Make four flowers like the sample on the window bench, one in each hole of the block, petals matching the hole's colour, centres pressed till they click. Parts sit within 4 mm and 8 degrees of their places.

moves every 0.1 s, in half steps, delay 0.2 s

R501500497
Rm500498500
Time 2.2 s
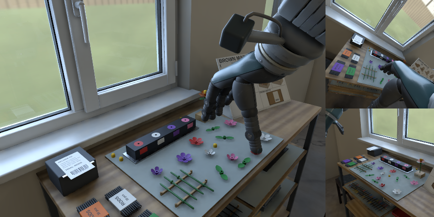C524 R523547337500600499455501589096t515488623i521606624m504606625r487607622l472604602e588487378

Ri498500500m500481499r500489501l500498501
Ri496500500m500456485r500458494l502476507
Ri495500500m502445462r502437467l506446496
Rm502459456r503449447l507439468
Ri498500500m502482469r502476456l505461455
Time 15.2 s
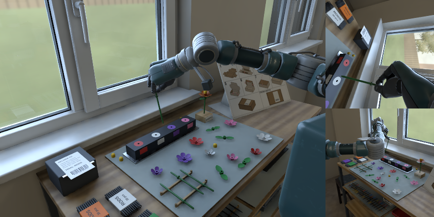C524 R489569441470567568407496463000t515539625i516554626m506545565r490542558l478541553e605551420

R497548507520506513500
R498544501515504509500
R498536501512504507500
R498530501510504505500
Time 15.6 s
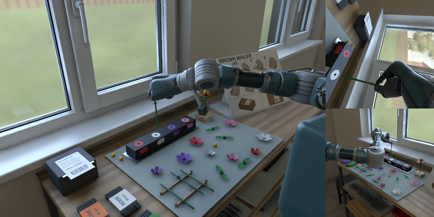C524 R488579444468554578406492466000t515539625i516554626m506545565r490542558l478541553e607562419

R499516498
hold
hold
hold
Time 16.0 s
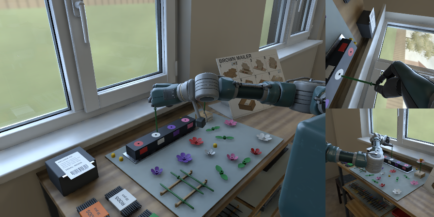C524 R488583444468550580406491467000t515539625i516554626m506545565r490542558l478541553e608567418

R500504496505498504500
R499506491507498507500
R499512491506498506500
R498512494
R498514497
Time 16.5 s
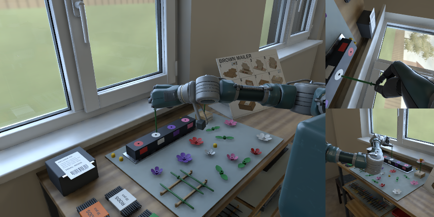C524 R488584443465546581406489466000t515539625i516554626m506545565r490542558l478541553e609570417

R498512497
R498510497
R501510497
hold
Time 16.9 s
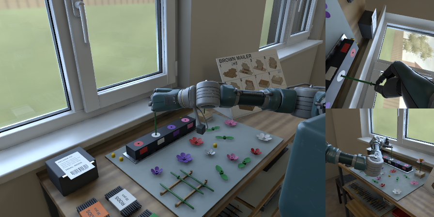C524 R488586443465546582407489466000t515539625i516554626m506545565r490542558l478541553e609572417

hold
R498500497
hold
R498502497
R499514498
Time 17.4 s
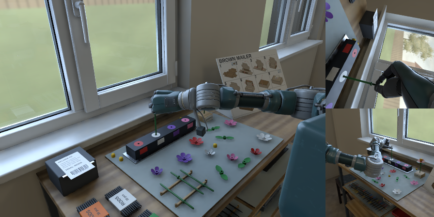C524 R488588443465546582407489466000t515539625i516554626m506545565r490542558l478541553e609573417

R499530498e502514496
R501538497e501518494
R501532497t502507498i501493498e501518494
R501520497t501502499i501498499e501516494
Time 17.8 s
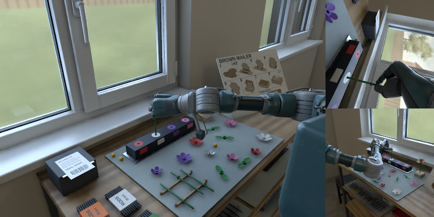C524 R488593443465546582407489466000t515539625i516554626m506545565r490542558l478541553e609575416

Rt500499500i500501500e499506498
Rt500499500
Rt500499500i499504501
Ri499505500
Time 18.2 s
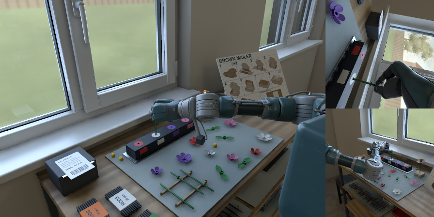C524 R488595443465546582407489466000t515536625i517553626m506545565r490542558l478541553e609577415

Rt500496499i498510500m500500502r500500501l500500501
Rt500494499i498513500m500499505r500499504l500500503
Rt500495499i499507498m500500506r500499504
Rt500498500i500502499m500501504l501498505
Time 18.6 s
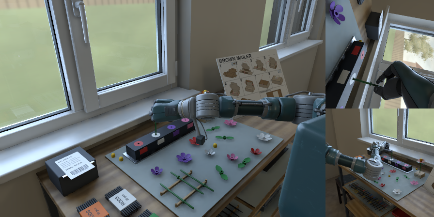C524 R488595443465546582407489466004t515533625i515560626m506544567r490541559l478541554e609577415

Rm500500502r500500502l501498503
Rm500500502r500500502l501499503
Rr500500502l500500502
Rm500500502r500500502
Rr500500502
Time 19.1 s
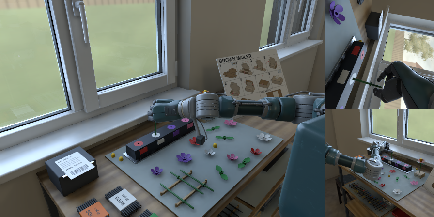C524 R488595443465546582407489466007t515531625i515563625m506544572r490540564l479539559e609577415

hold
Rm500499501r500500501
R500498496
R503492486
R510484472t500502500i500499500
R520470449t500501500
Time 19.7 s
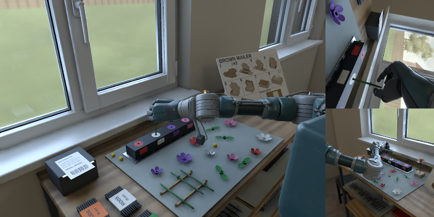C524 R488595442465546582407489466007t515531625i515562625m506543574r490540566l478539560e610577415

R527464428500498500500
R533472410501492497500
R534492402501486494500e526492500
R534508397501484494500
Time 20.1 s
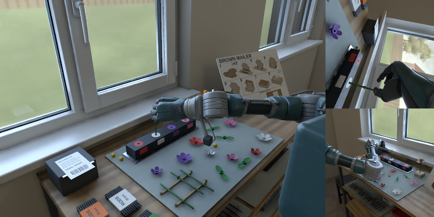C524 R493589429463546581408490463005t515532625i516562625m506543574r490540566l478539560e613577415

R534520397501484494500
R531528397501482494500
R531532400501482494500
R532536401501482494500
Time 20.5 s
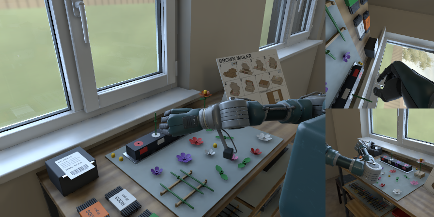C524 R500592408455547576412493452005t515532625i516562625m506543574r490540566l478539560e618579414

R530540402501484494500e511528488
R529544405501484494500
R528548406500482496500
R527552409500482496500
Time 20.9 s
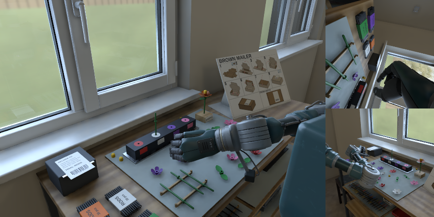C524 R506600388448548571419497442005t515532625i516562625m506543574r490540566l478539560e620585411

R527556416501484494500
R522556431501486494500
R515554450500488496500
R508542469
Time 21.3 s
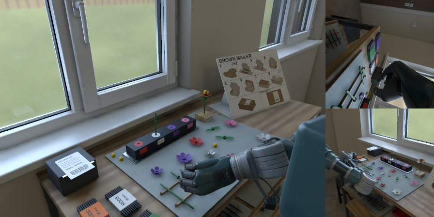C524 R512611370441549564426499433005t515532625i516562625m506543574r490540566l478539560e622594405

R504530483
R502516492
hold
hold
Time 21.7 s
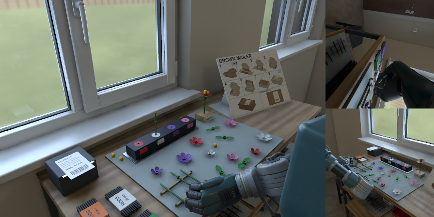C524 R513618366440550562428500431005t515532625i516562625m506543574r490540566l478539560e624598402

hold
R496512498
R496524498e503502498
R498530497502498499500e507504496
R499526498e508504495
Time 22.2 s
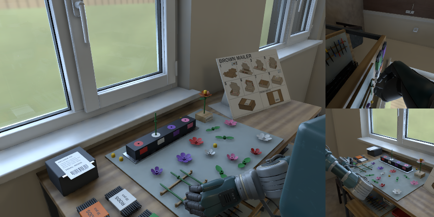C524 R513621366440550562428500431005t515532625i516562625m506543574r490540566l478539560e624599402

R501516497
hold
hold
Rt500504500i500497500
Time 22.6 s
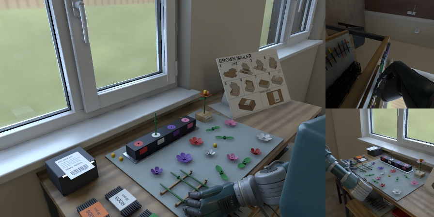C524 R513624366439550562429500430005t515532625i516562625m506543574r490540566l478539560e625600401

Rt500506500i500495500
Ri500495500
Rt500506500i501495500
Rt500506500i501495500
Rt500502500
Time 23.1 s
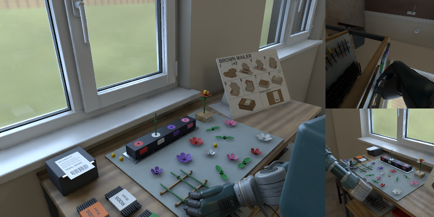C524 R513624366439550562429500430000t515537625i516557626m506543574r490540566l478539560e625600401

Rt501505498i501494498
Rt501508496i501491496m500500497r500500497l501500497
Ri501493497
Rt501510497i501491497m500500497r500500497
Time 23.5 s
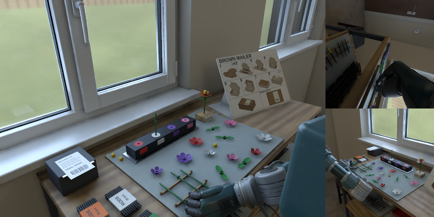C524 R513624366439550562429500430000t515539625i516555626m506543574r490540566l478539560e625600401

Rt501508498i501493498m500500497r500500497l500500498
Rt501506499i501494499m500500497l500500498
Rr500501498l500501498
R499498498
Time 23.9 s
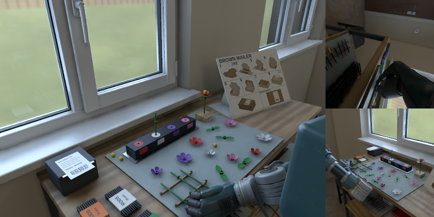C524 R513624366439550562429500430000t515540625i516555626m506543569r490540562l479539556e625600401

R499486498498502501500
R497468499496502500500
R496440505489506498500
R495418515481512496500
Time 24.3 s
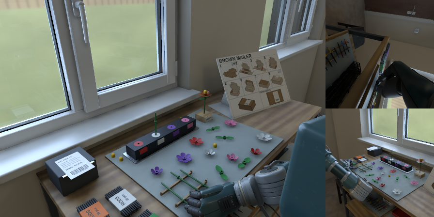C524 R513622366440550562428499430000t515539625i516555626m506543568r490541560l479540555e625599402

R495412525473518496500
R494418535469520496500e479444537
R494422542468520494500e486438537
R494426549468520494500e497438533
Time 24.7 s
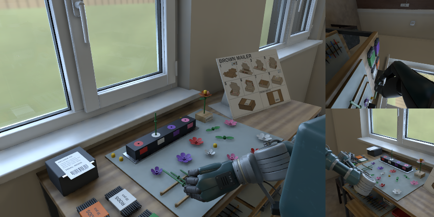C524 R512607370447561559422491438000t515539625i516555626m506543568r490541560l479540555e619590409

R492432555468520494500
R490436559467520497500
R491440563467520497500
R490442566468520494500
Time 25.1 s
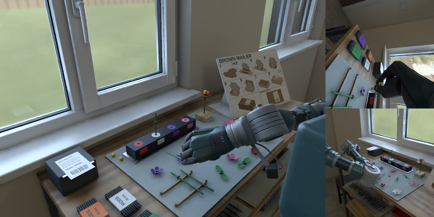C524 R511593381457576550413482454000t515539625i516555626m506543568r490541560l479540555e619578414

R491446568468518494500
R490448570469518496500
R492452572467520497500
R490454573466520496500
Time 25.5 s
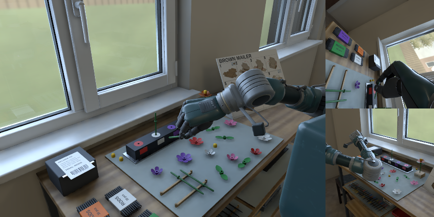C524 R510581395466587535407475471000t515539625i516555626m506543568r490541560l479540555e620569417

R489458576468520494500
R488460577469520496500
R489464579469520496500
R490468580469520496500
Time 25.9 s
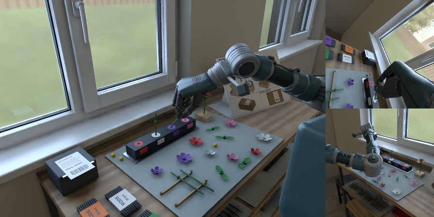C524 R508572411473594518404474491000t515539625i516555626m506543568r490541560l479540555e618564418

R491474582469520496500e480478506
R489478583468520494500
R490484585468520494500
R490490585467518497500
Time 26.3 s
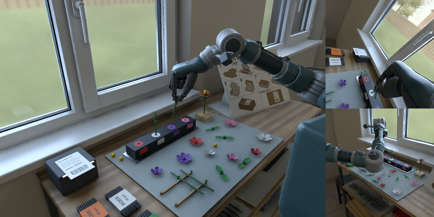C524 R506567428477597499403477511000t515539625i516555626m506543568r490541560l479540555e614560419

R490502585467520497500
R490512585469520496500
R490526578471520495500
R491540568472518497500t501507498i501493498
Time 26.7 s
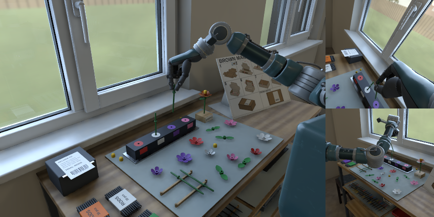C524 R505566446478595479406485529000t515539625i516555626m506543568r490541560l479540555e605558420

R493546548476516496500t501508498i501492497m500501499
R496546531481512496500i501491497r500501499l500500499
R497542518486510497500t501510497m500501498r500501498
R498538508489508498500t501507498i501494498
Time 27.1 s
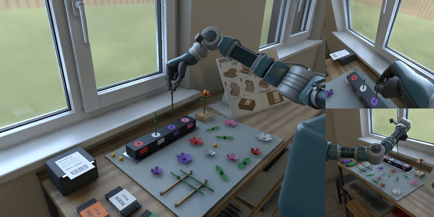C524 R503574458477590463410494543000t515539625i516554626m506544567r490541560l479540555e598559419

R498532504492506498500m500499500r499500500
R499526503493506500500t501506498r500500501l501500501
R500514500m500500501
Rm500500501r500500501
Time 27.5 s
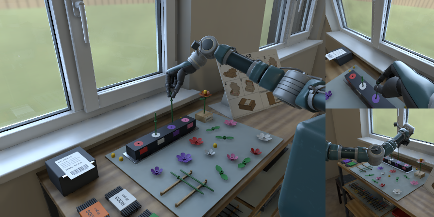C524 R503581460477587457412500547000t515539625i516555626m506544566r490542559l478540554e596562419

R500498496
hold
hold
R499502498500498504500
R499504498501498509500
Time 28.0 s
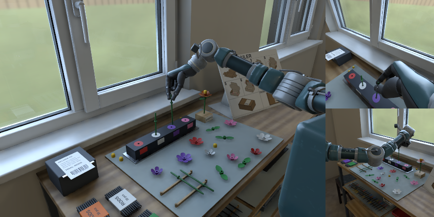C524 R503583461476587457413500548000t515539625i516555626m506544568r490542560l479540555e597563419

R499508498
R499510498
R499512498
R500512496e503498501
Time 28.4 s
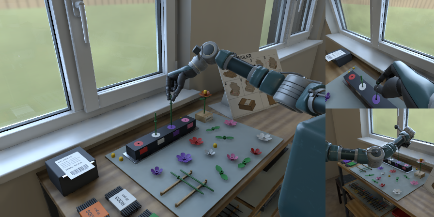C524 R503584461473586457412496548000t515539625i516555626m506544568r490542560l479540555e597565418

R500512496e503498501
R501508497e499504498
Re494504499
R498502497
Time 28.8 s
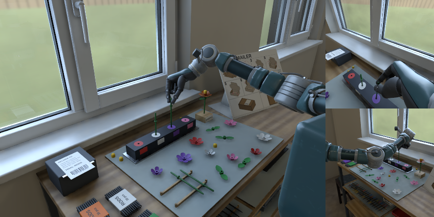C524 R503587461473586457412496548000t515539625i516555626m506544568r490542560l479540555e598565418

hold
hold
R500514496
R500530496
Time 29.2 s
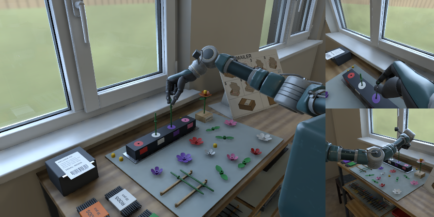C524 R503587461473586457412496548000t515539625i516555626m506544568r490542560l479540555e598565418

R501538497
R499532498t501505499i501496499
R501520497t500502500i500499500
R500506496t500499500i500501500
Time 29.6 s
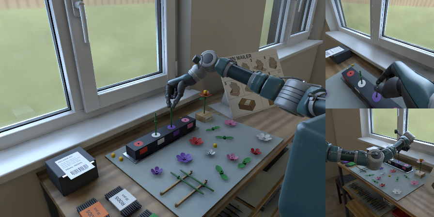C524 R503593461473586457412496548000t515539625i516555626m506544568r490542560l479540555e598569417

hold
Rt500498499i500501499
Rt500497500i499502500
Rt500494500i499506500m500500501r500500501l500500501
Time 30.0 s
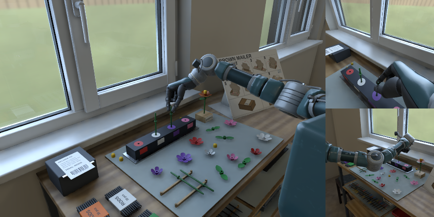C524 R503595461473586457412496548000t515537625i516556626m506544568r490542560l479540555e598569417

Rt500494500i499507500m500500502r500500502l500499502
Ri499505499m500501503l500498503
Rm500500502r500500502
Rm500500502r500500502l500500502
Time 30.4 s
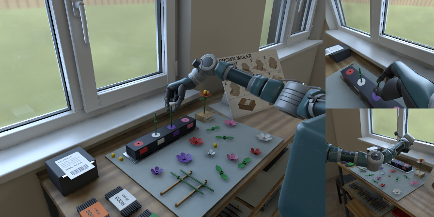C524 R503595461473586457412496548006t515532625i515561626m506544569r490542561l479540556e598569417

Rm500500502r500500502
Rm500500502r500500502l501500502
Rt500501499m500500502
Rr500499501
Ri500499500r500499501
hold
R499496498
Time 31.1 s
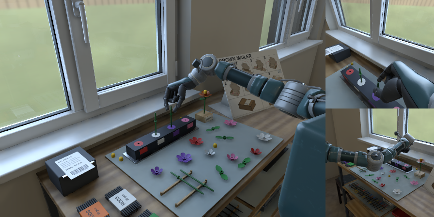C524 R503595461473586457412496548006t515532624i515562625m507544574r490541566l479539560e598569417

R503486505
R509472511t500498500i500502500
R526452519502504499500
R544440524504508495500
R567454523510516489500m500499501
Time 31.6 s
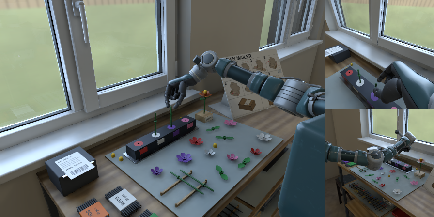C524 R505590464473586457413496548008t515530624i515563625m507544574r490541566l479539560e598566418

R585486517515524483500
R593514512518528479500e594498499
R589528509518528479500e591494494
R584540508518528479500e582502488
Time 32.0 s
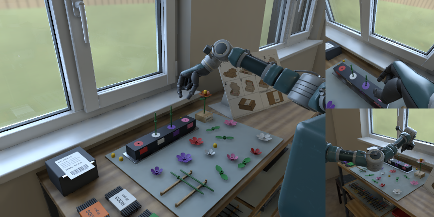C524 R522586469476592469421500561008t515530624i515564625m507543575r490541566l479539560e614564419

R578550507518530479500
R570560505518530479500
R560566504518528479500
R547574503516526480500
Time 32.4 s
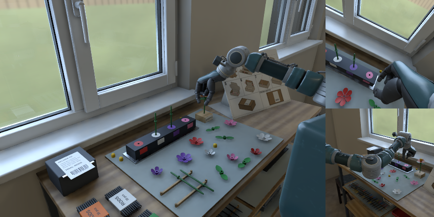C524 R539596471485598485435502576008t515530624i515564625m507543575r490541566l479539560e630565415

R534574502514526481500
R521566499512520485500
R511554498510514489500
R505540497507508493500
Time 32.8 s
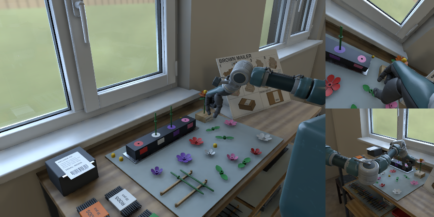C524 R547611472496600497450501586008t515530624i515564625m507543575r490541566l479539560e635569413

R502530496504506495500
R501516497
hold
R499498498
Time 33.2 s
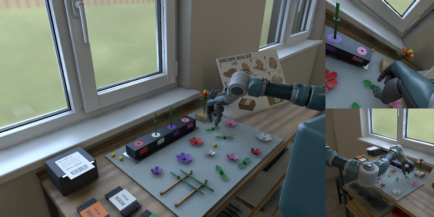C524 R548618472500600500454500589008t515530624i515564625m507543575r490541566l479539560e634571412

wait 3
R499512498
R497524499e497504499
R499530498
R499522498
